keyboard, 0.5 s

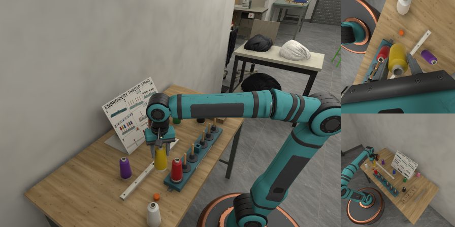R -37 654 662, 0 100 0, -98 0 -22, 48. Base. Camera 883, 0 57 82, 100 -1 0

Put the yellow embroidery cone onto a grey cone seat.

> d80 r5 w78 x10
